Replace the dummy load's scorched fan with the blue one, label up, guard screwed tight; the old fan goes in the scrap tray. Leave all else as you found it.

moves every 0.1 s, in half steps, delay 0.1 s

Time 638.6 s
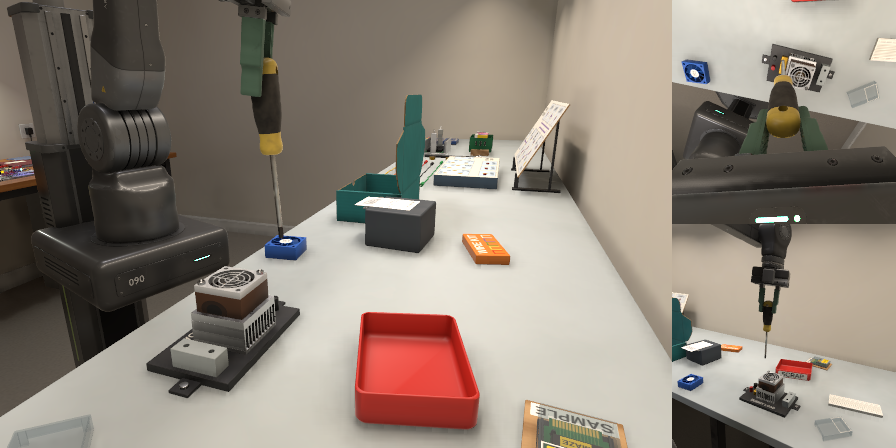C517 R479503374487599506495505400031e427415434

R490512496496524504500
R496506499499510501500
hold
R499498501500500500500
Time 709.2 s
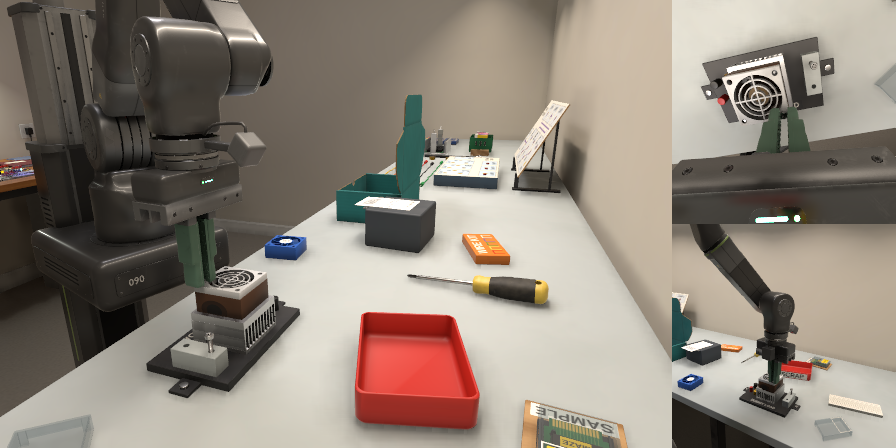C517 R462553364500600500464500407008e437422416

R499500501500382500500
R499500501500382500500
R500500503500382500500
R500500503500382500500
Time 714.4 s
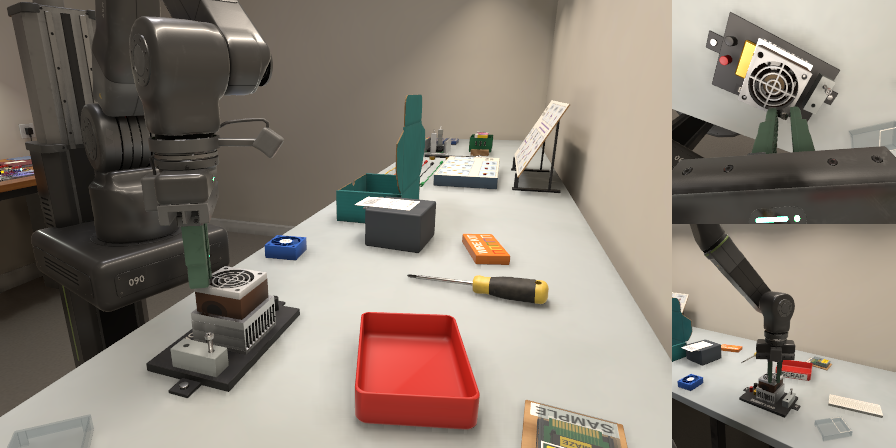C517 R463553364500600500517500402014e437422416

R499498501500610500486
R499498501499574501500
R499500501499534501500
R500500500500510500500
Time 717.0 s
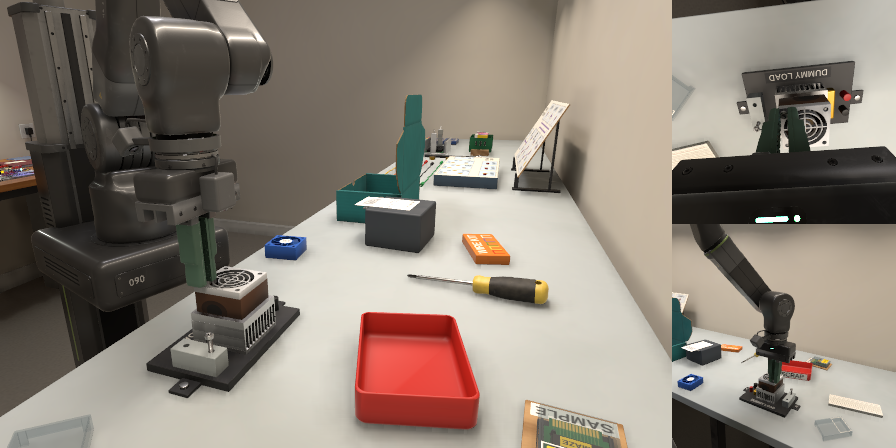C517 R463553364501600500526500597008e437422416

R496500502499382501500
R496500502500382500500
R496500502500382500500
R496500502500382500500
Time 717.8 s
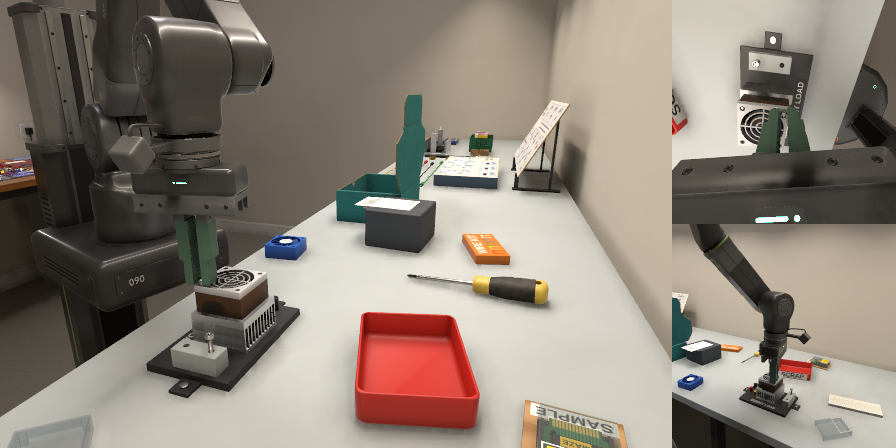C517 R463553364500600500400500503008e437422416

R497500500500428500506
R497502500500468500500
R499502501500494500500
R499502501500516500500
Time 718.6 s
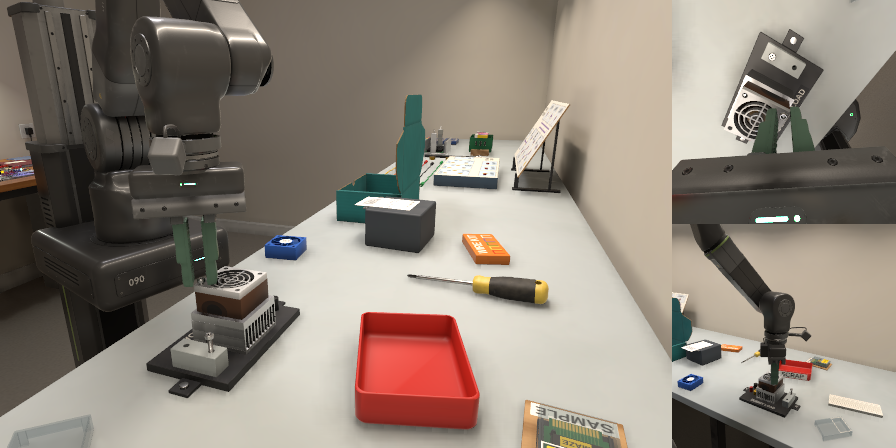C517 R463554364500600500401500487014e437422416

R499498501499616501500
R500498503500616500500
R499498501499618499500
R499500501500618500500
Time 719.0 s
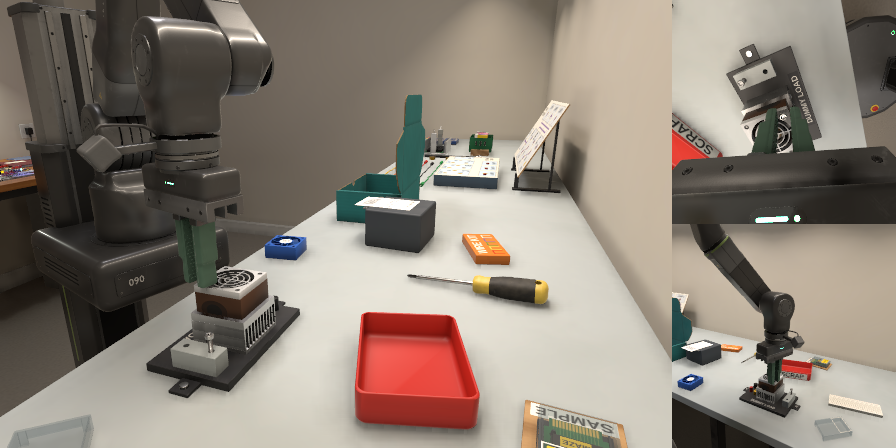C517 R462553364500600500427499569014e437422416

R499500501500616500500
R500500500500616500500
R499498501500616500500
R499498501500616500500
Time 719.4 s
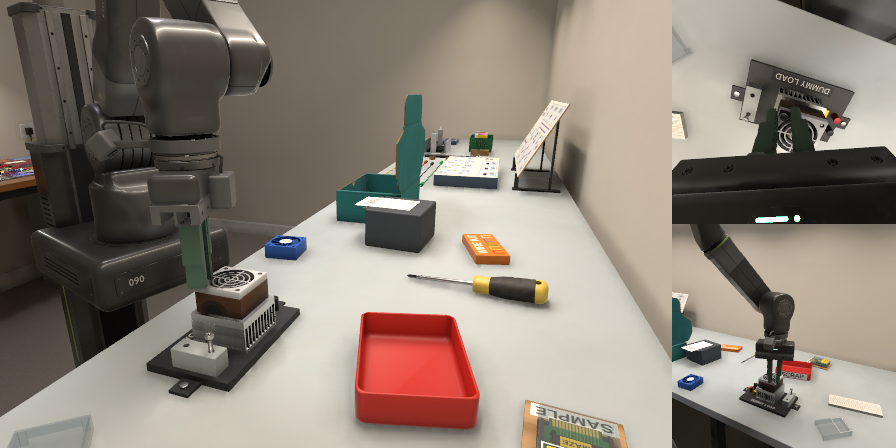C517 R462554364500600500508500600014e437422416

R500500503500616500500
R500500503500618500500
R499498501500618500500
R500498500500616500500
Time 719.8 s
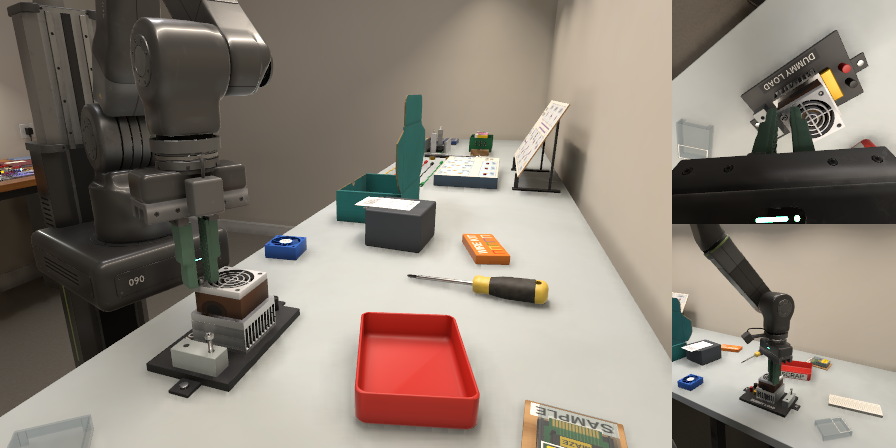C517 R463554364500600500582500557014e437422416

R500500500500616500500
R499500501500616500500
R499498501500616500500
R499498501500618500500
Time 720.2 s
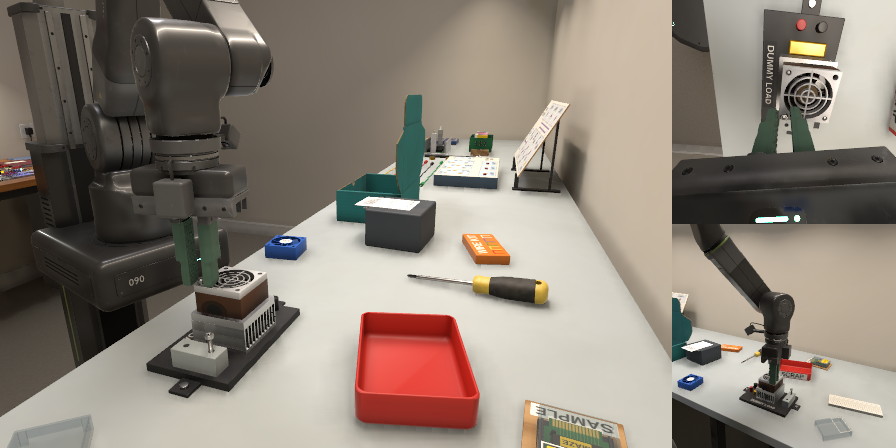C517 R463554364500600500596500472014e437422416

R499498501500618500500
R499500501499616499500
R499500501499616499500
R499498501500616500500
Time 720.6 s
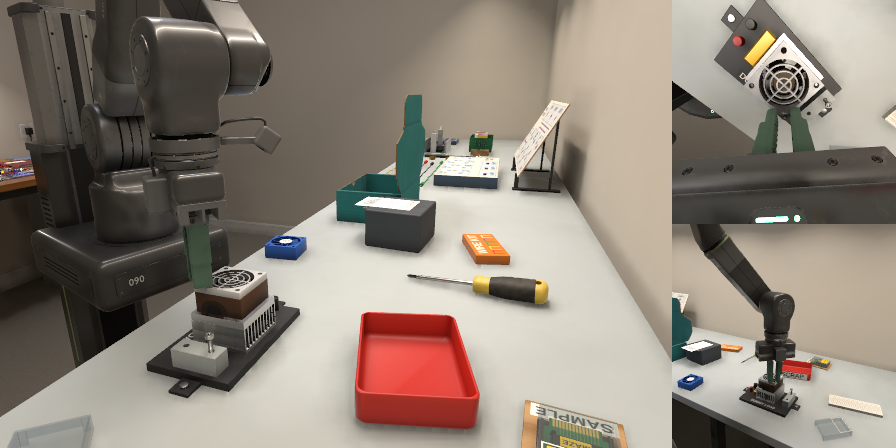C517 R462554364500600500539500408014e437422416

R500498500500616500500
R500500500500610500486
R500500503500574500500
R500498503500534500500
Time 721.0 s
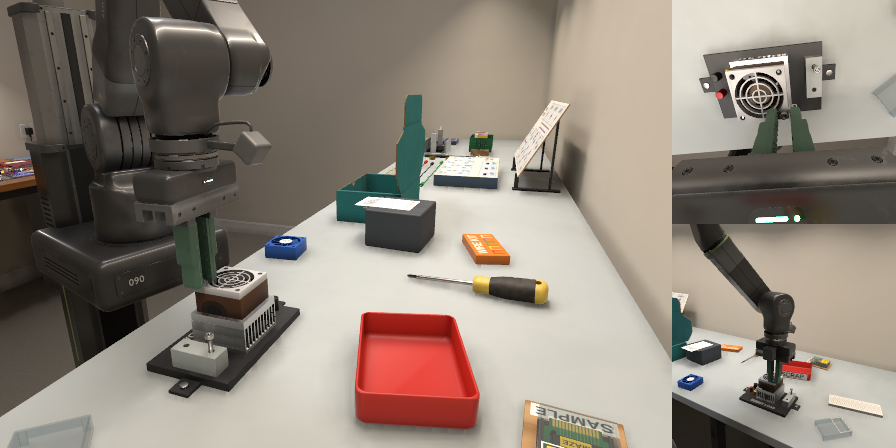C517 R462554364500600500455500411014e437422416

R499498501
R499498501500502500500
R499500501
hold
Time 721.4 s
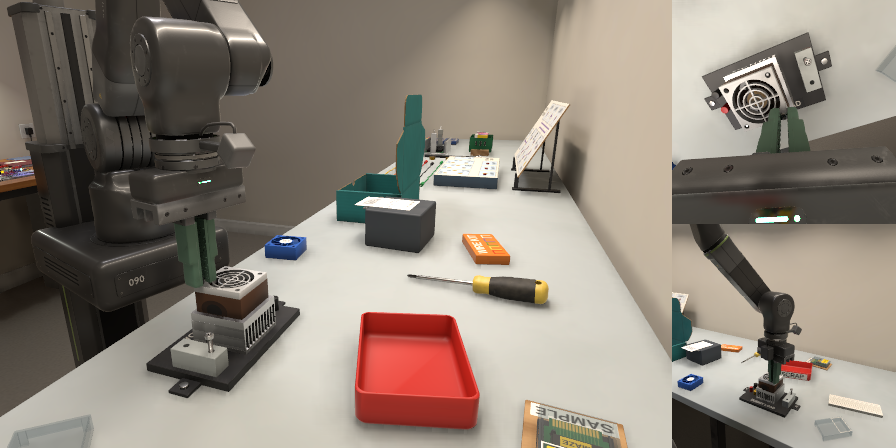C517 R463553364500600500441500419008e437422416

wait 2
R499500501500450500500
R499500501500400500500
R499500501500384500500
R499500501500382500500
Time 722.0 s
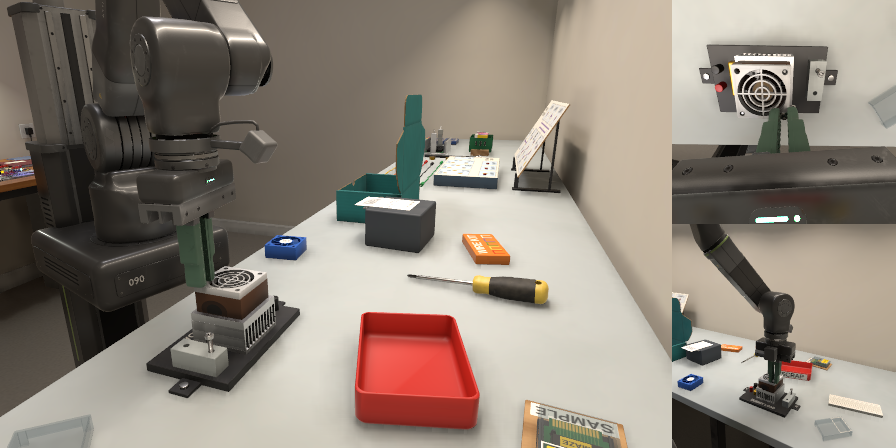C517 R463553364500600500486500401008e437422416

R499500501500382500500
R499500501500382500500
R499500501500382500500
R499500501500382500500
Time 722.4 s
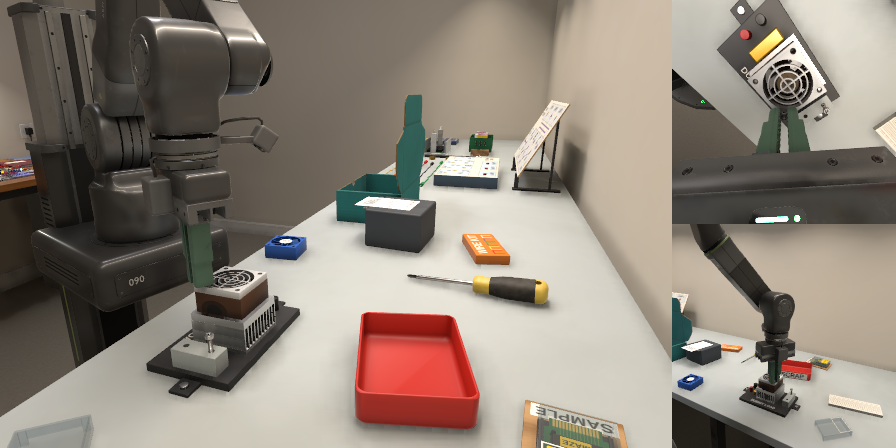C517 R463553364500600500569500427008e437422416

R499500504500384500500
R499500504500384500500
R497500503500382500500
R497500503500382500500
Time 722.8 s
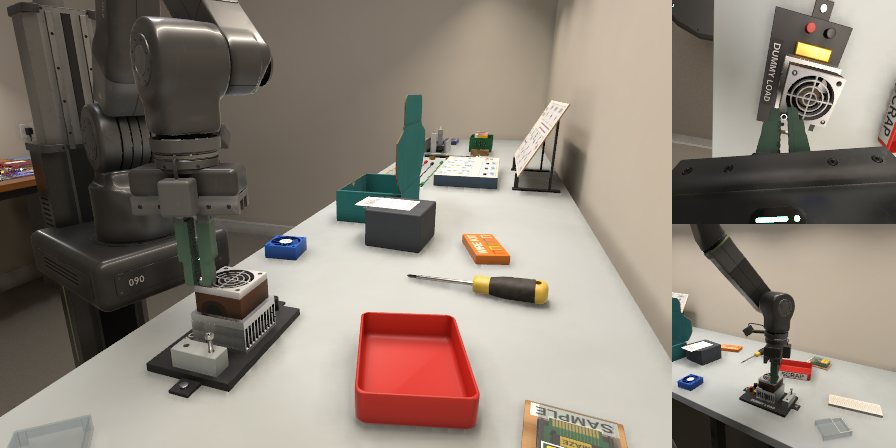C517 R463553364500600500600500508008e437422416

R497500503500382500500
R497500503500382500500
R497500503500382500500
R497500503501382501500
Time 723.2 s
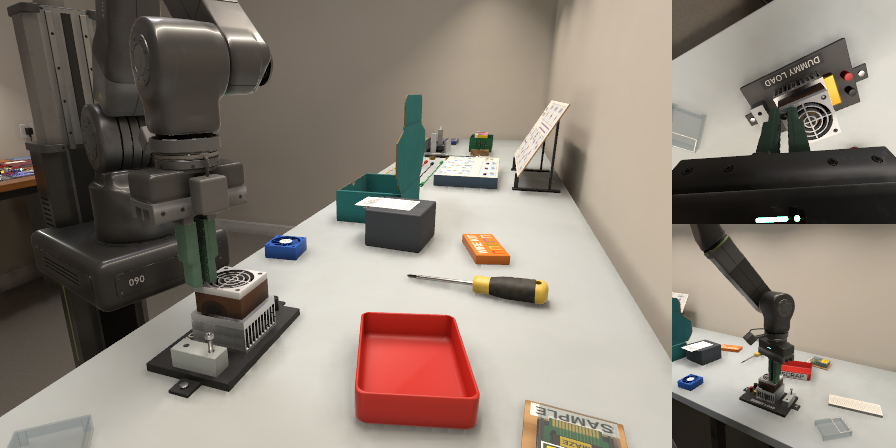C517 R463553364501600500556500583008e437422416

R497500503501382501500
R497500503500382500500
R497500503500382500500
R497500503500382500500
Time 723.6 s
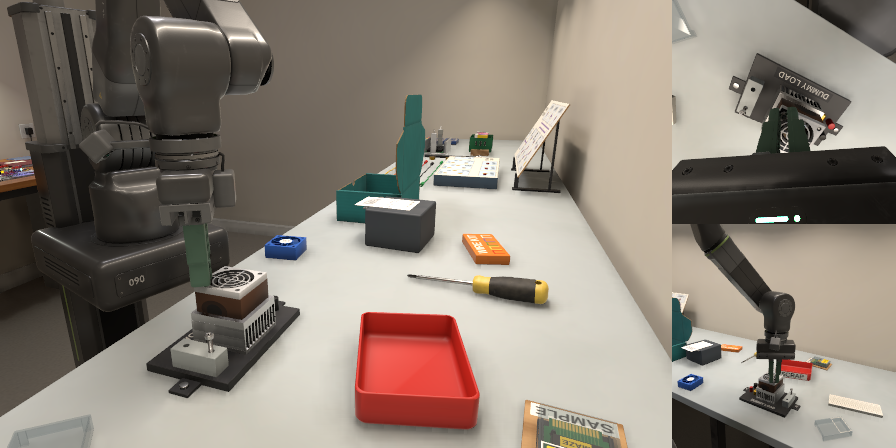C517 R463553364500600501470500595008e437422416

R497500503500382500500
R496500502500382500500
R496500502500382500500
R497500500500384500500
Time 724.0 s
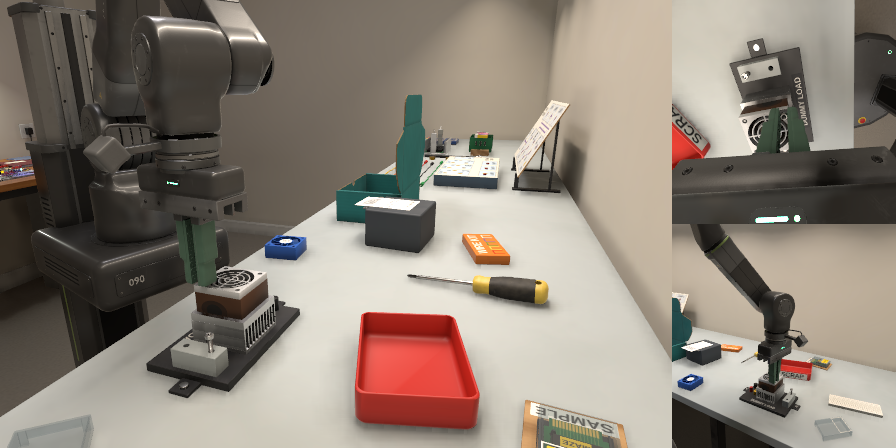C517 R463553364500600500407500536008e437422416

R499500501500384500500
R499500501499390499510
R499500501499426499506
R499500501500466500500
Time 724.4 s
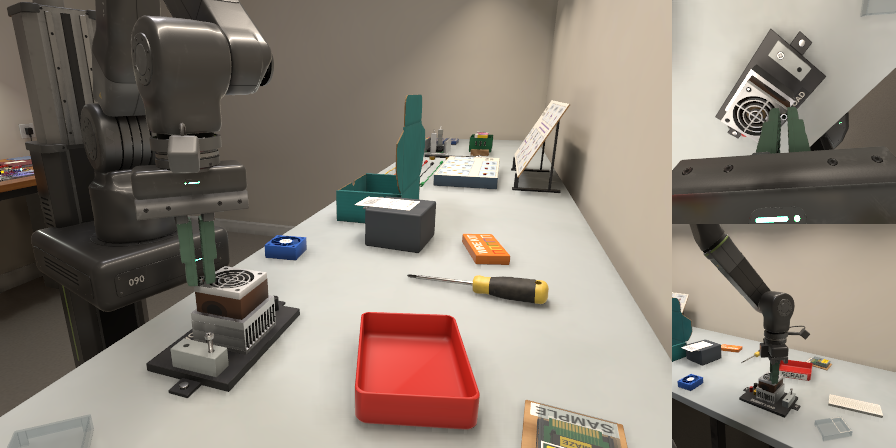C517 R463553364500600500410500456008e437422416

R499500501500494500500
R499500501500516500500
R499500501500554500500
R500498500500592500500
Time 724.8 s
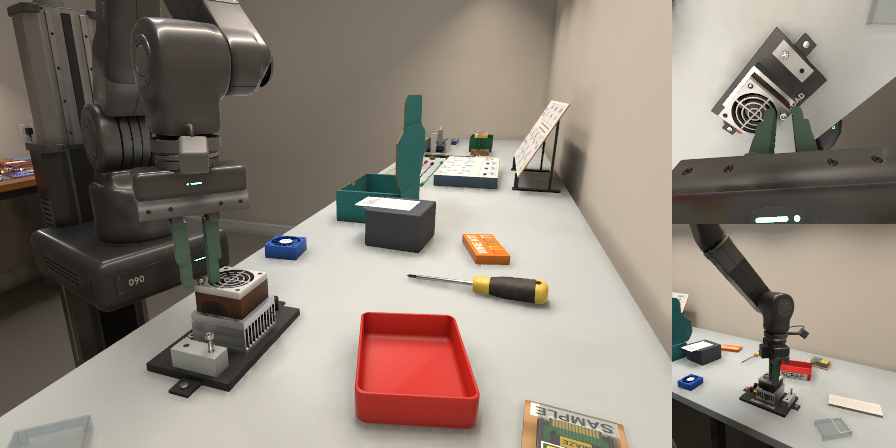C517 R462554364500600500409500459018e437422416

R500498500500608500500
R499498501500610500500
R499500501500612500500
R499500501500612500500
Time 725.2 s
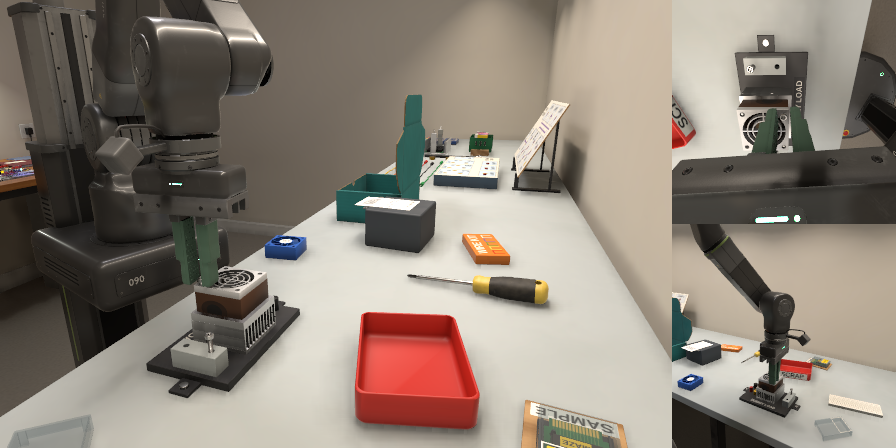C517 R462553364500600500407500537014e437422416

R499500501500612500500
R499498501500612500500
R499498501500610500500
R500498503500610500500
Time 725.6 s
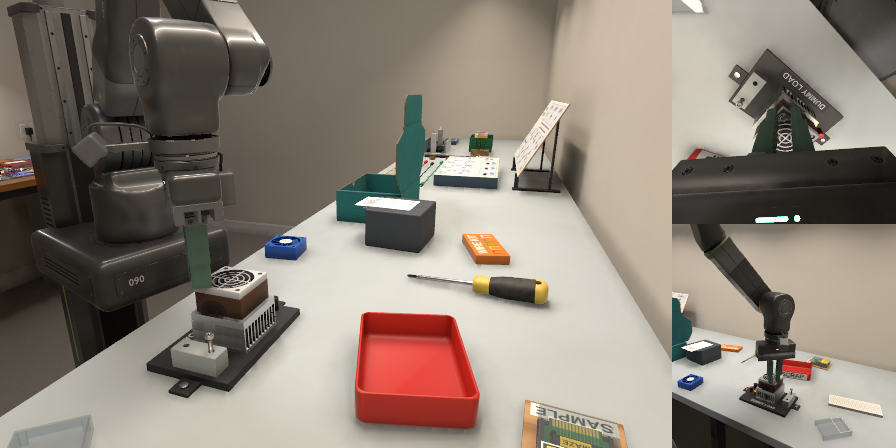C517 R462554364500600500467500594014e437422416

R500500503500612500500
R500500500500612500500
R500498500500610500500
R499498501500610500500
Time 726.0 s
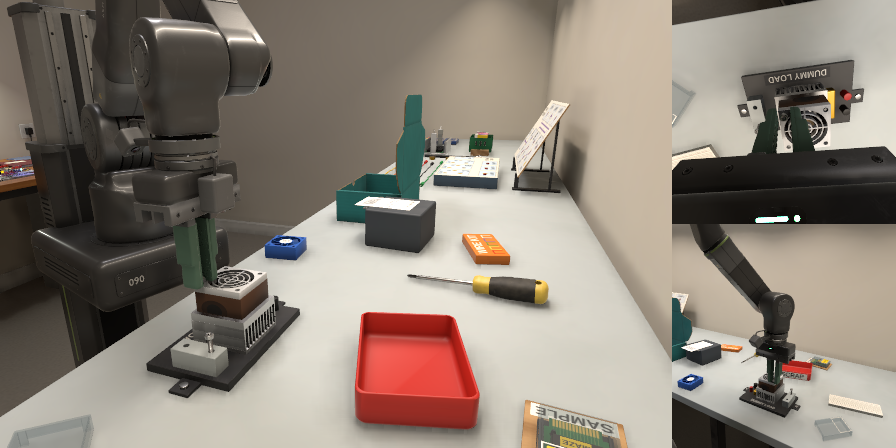C517 R463554364500600500540500592014e437422416

R499500501500612500500
R499500501500612500500
R499498501500612500500
R499498501500612500500
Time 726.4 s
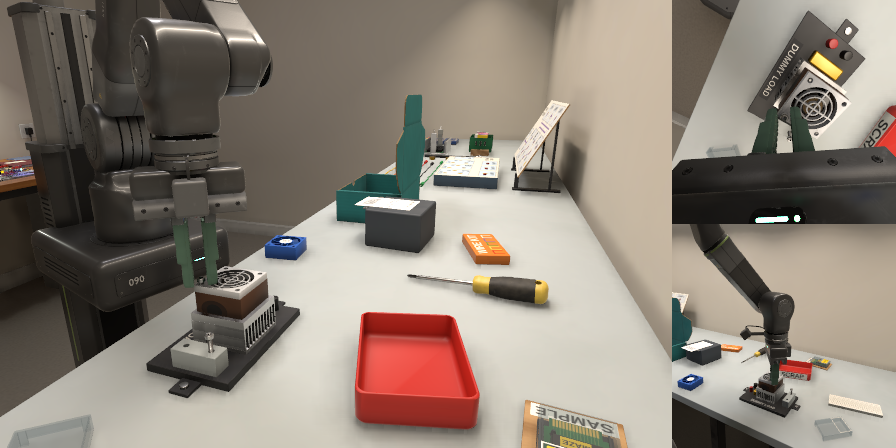C517 R462554364500600500598500521014e437422416

R499500501500610500500
R499500501500610500500
R500498503500612500500
R501498501500612500500
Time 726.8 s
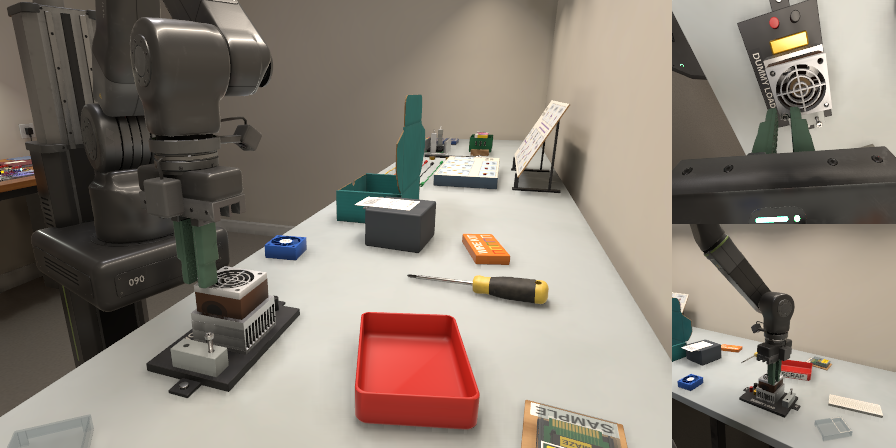C517 R462554364500600500580500441014e437422416

R500498500499612499500
R499500501499612499500
R499500501500610500500
R499498501500604500486
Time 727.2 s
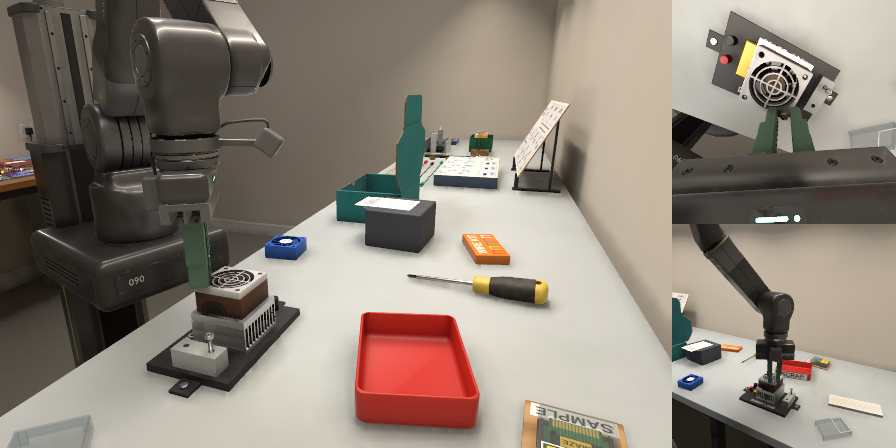C517 R463554364500600500508500400014e437422416

R499498501500570500500
R499500501500532500500
R499500501500510500500
hold
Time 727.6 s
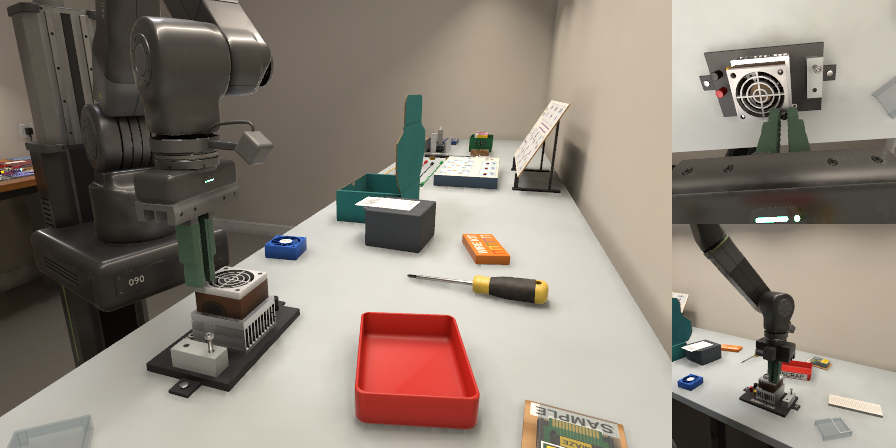C517 R462553364500600500465500406008e437422416

R499500501500500500500
hold
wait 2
R499500501500456500500
R499500501500410500500
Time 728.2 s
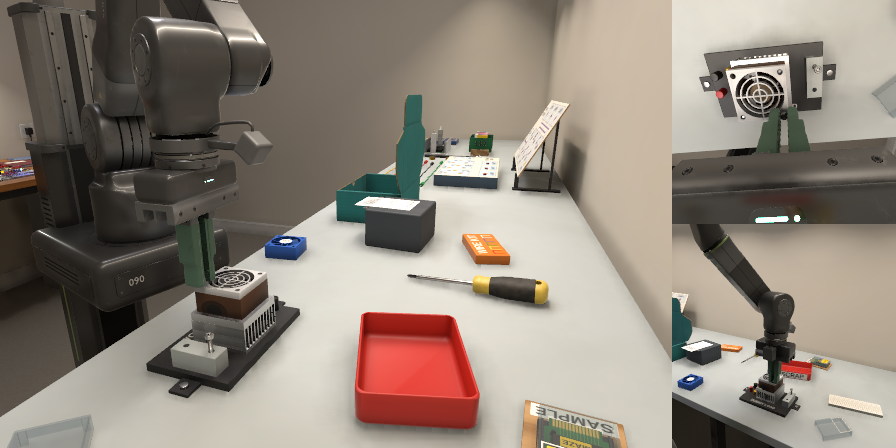C517 R462553364500600500465500406008e437422416

R499500501500396500500
R499500501500396500500
R500500503500396500500
R500500503500394500500
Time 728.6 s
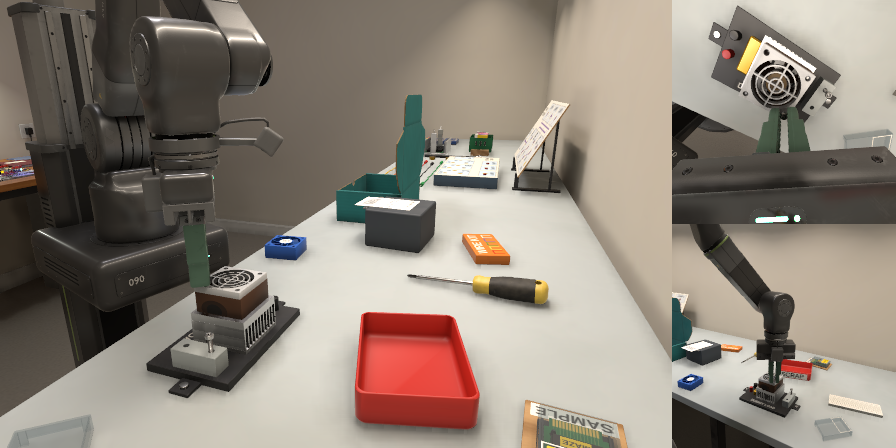C517 R462553364500600500536500407008e437422416

R500500503500394500500
R499500504500394500500
R499500504500394500500
R499500504500396500500
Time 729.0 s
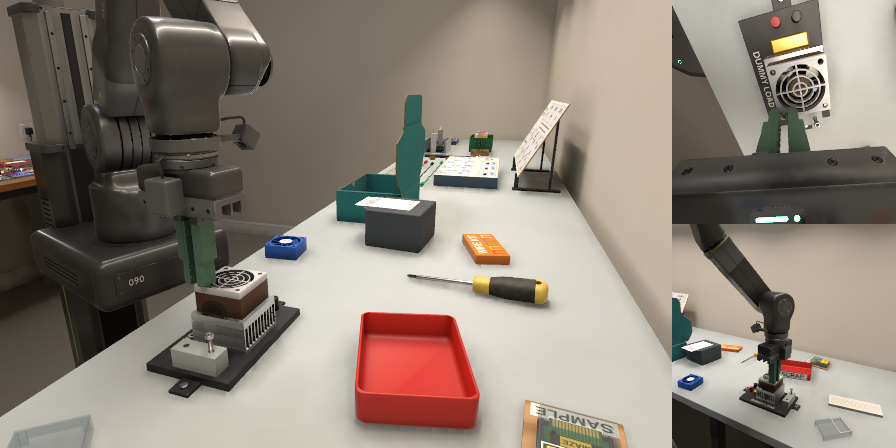C517 R463553364500600500592500461008e437422416

R499500504501396501500
R497500503501394501500
R497500503500394500500
R497500503500394500500
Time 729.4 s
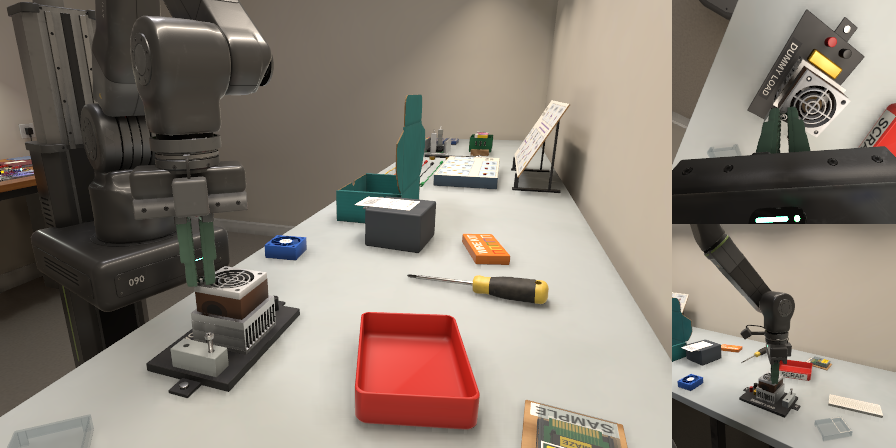C517 R463553364500600500592500540008e437422416

R497500503501396501500
R497500503501396501500
R497500503500394500500
R497500503500394500500
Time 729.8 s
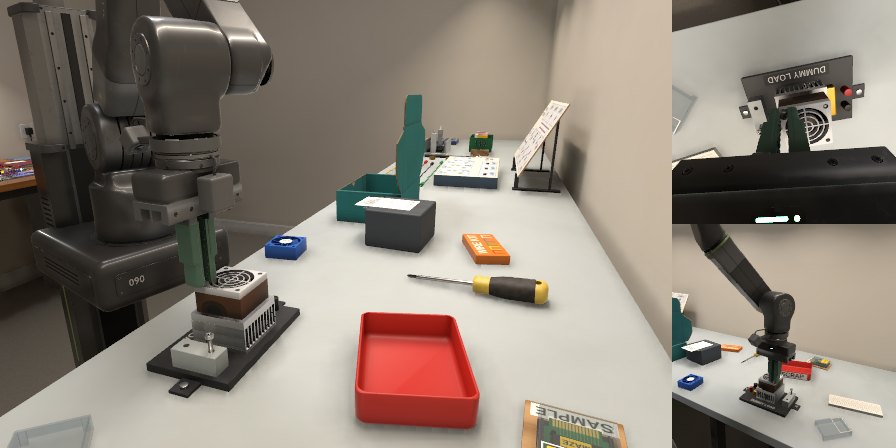C517 R463553364500600501536500593008e437422416

R497500503500394500500
R497500503500394500500
R497500503500396500500
R497500500500396500500
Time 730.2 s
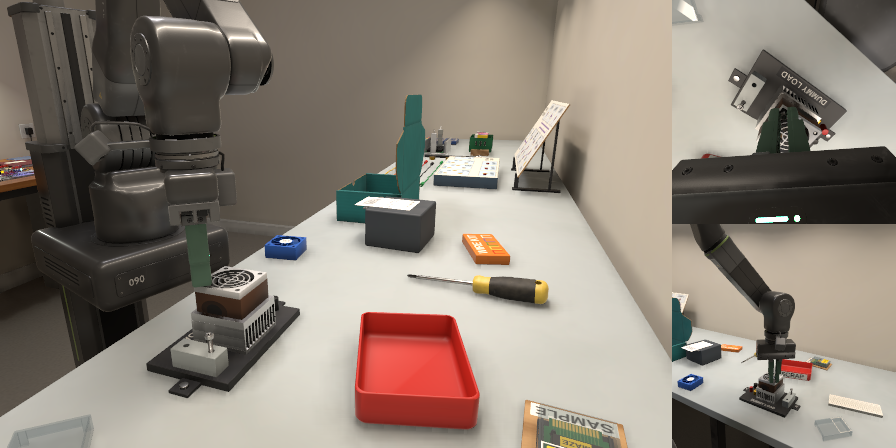C517 R463553364500600500457500590008e437422416

R497500500500394500500
R499500501499394501500
R499500501497394500500
R499500501500394500500
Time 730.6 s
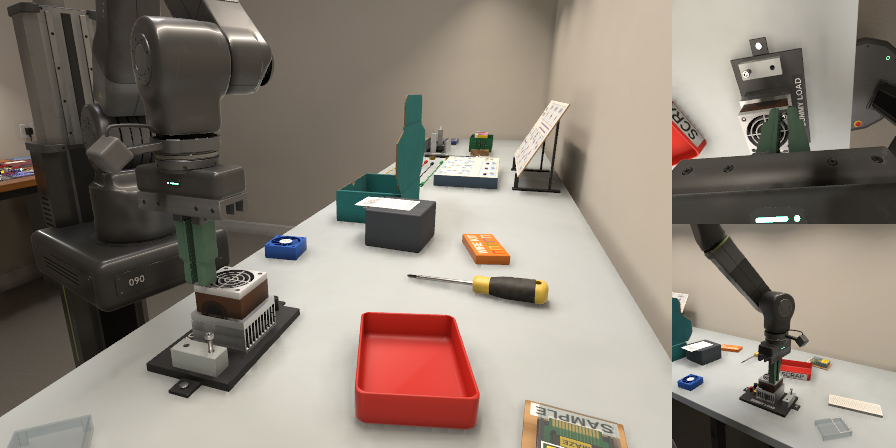C517 R463553364499600500405499532008e437422416

R497500500500396500500
R499500501500404500500
R499498501500440500500
R499494501500478500500
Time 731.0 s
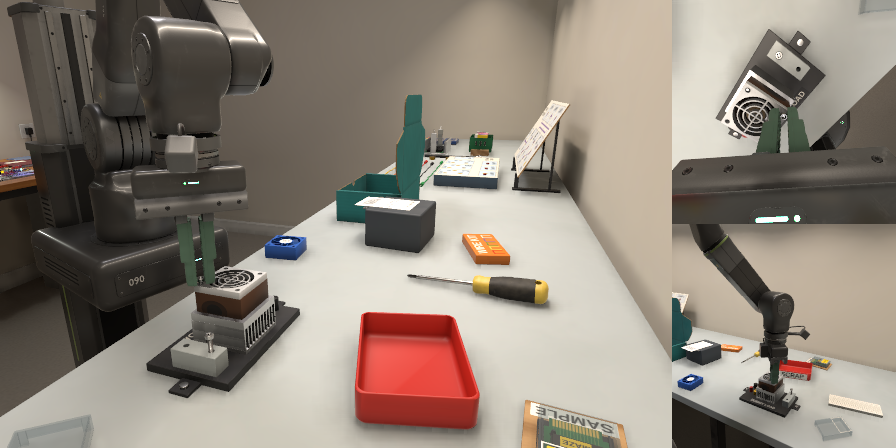C517 R462553364500600500410500457008e437422416

hold
R499494501
R500496500
hold
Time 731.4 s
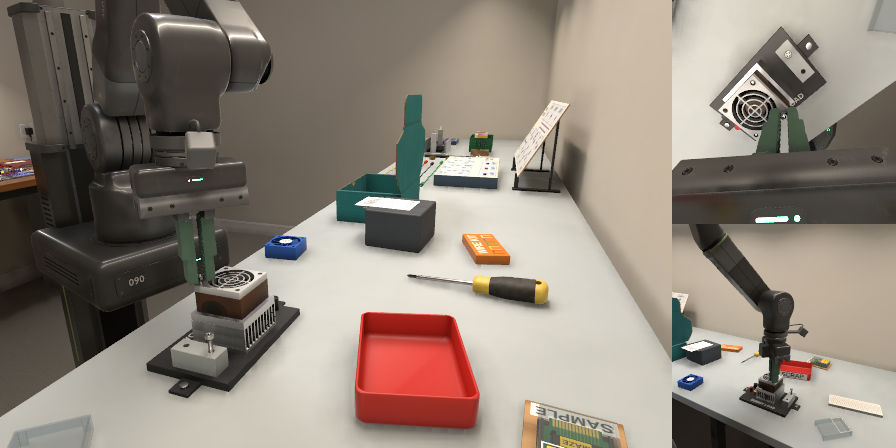C517 R462553364500600500415500448008e437422417

hold
hold
R499488501
R499474501
R499458501
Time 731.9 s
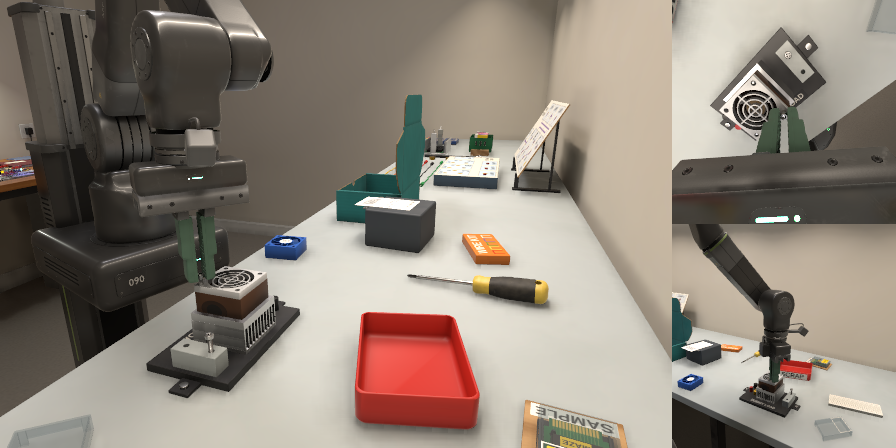C517 R463552364500600500415500448008e436421417

R499450501500502500500
R497454494500516500500
R495464485500536500500
R495478470500564500500
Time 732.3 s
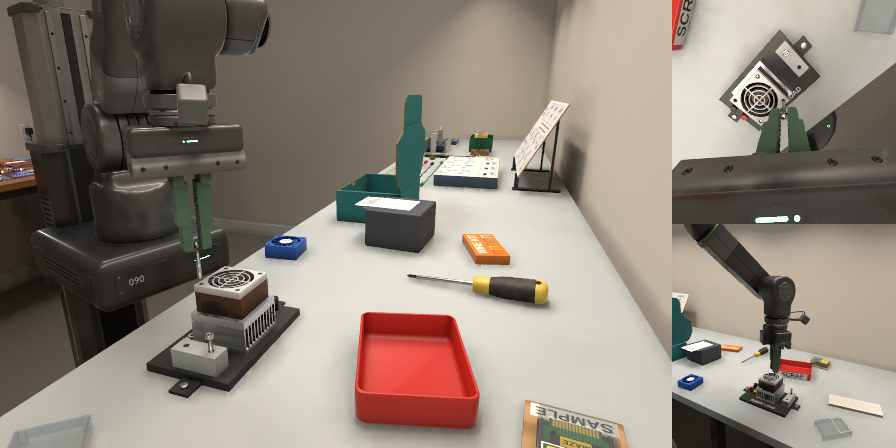C517 R462542364500600499412500453008e431418422

R493492461500588500500
R492506459500598500500
R492512468500600500500
R495526482500602500500
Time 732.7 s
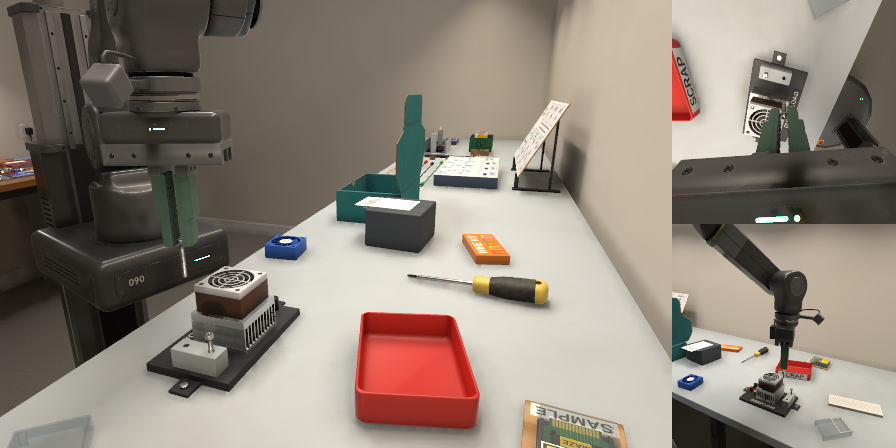C517 R461540356500600500401500511008e431420418

R498538493500602500500
R499546499499602501500
R499546501499598501500
R500542503500584500500
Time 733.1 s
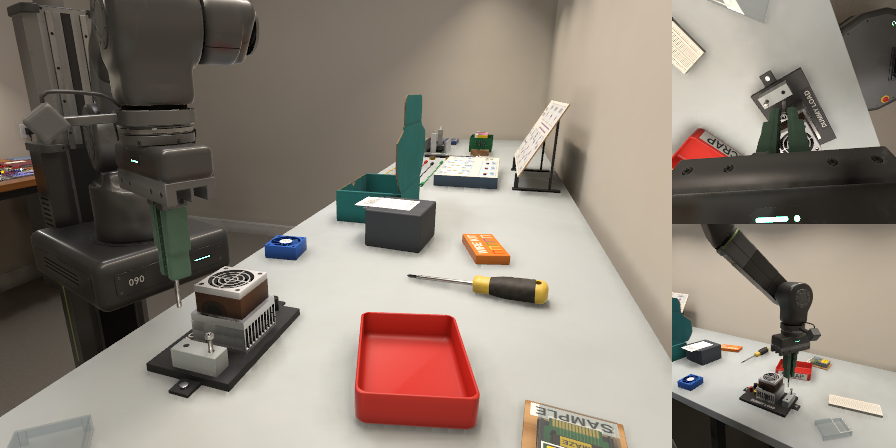C517 R460548353499600500437499578008e435423412

R499536501500564500500
R499526501499534499500
R499514501499512499500
R497504503
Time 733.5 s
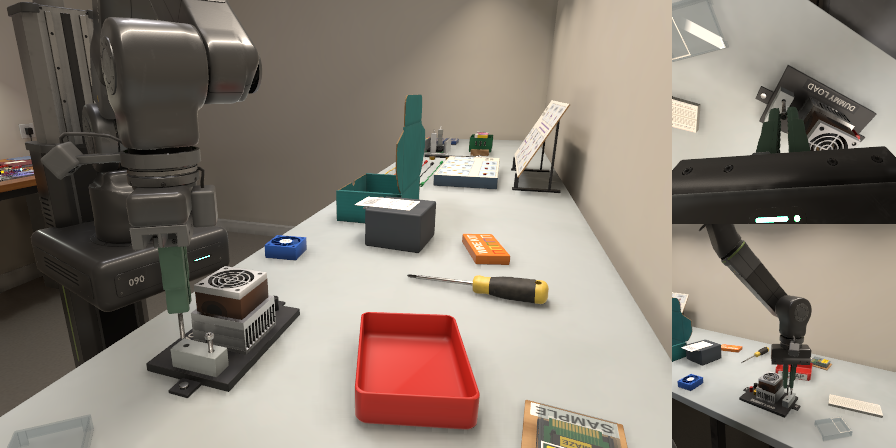C517 R460556353500600500480500598008e439426408

R500500503
hold
hold
R500500500
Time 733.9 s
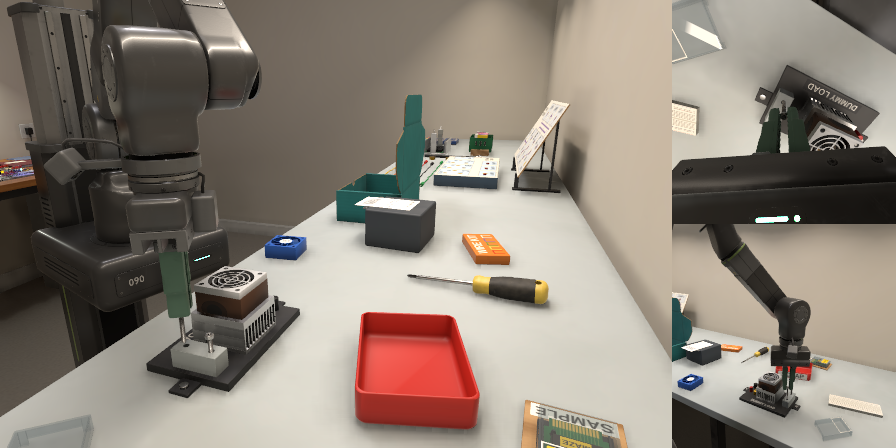C517 R460557353500600500481500598008e439426407

R501502501
R501504501
R501506501
R501506501
